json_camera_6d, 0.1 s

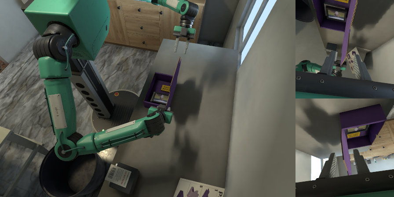R 86 52 895, 28 -25 93, -94 -25 22, 39. L 179 -261 948, -18 95 27, 95 24 -21, 41. Base. Camera 1812, -9 -51 -85
{"right": {"position": [0.086, 0.052, 0.895], "rotation": [-0.178, 0.936, 0.305, -0.943, -0.251, 0.219], "gripper": 0.039}, "left": {"position": [0.179, -0.261, 0.948], "rotation": [0.266, -0.213, 0.940, 0.947, 0.237, -0.215], "gripper": 0.041}, "base": [0.000, 0.000, 0.000]}

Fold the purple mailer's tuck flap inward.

{"right": {"position": [0.095, 0.047, 0.922], "rotation": [-0.187, 0.934, 0.305, -0.944, -0.257, 0.209], "gripper": 0.036}, "left": {"position": [0.177, -0.232, 0.956], "rotation": [0.257, -0.213, 0.943, 0.948, 0.244, -0.203], "gripper": 0.038}, "base": [0.000, 0.000, 0.000]}
